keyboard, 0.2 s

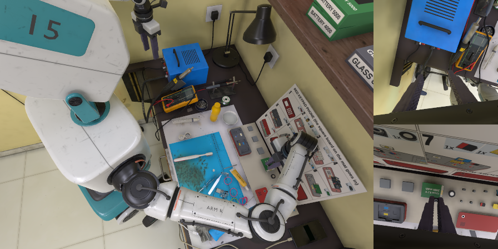R 379 837 223, -3 100 -2, 27 -1 -96, 9. L -151 647 694, 0 100 0, 66 0 -76, 60. Base. Camera 898, 1 89 45, 100 -2 0

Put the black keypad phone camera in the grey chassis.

R> a23 w40 x1
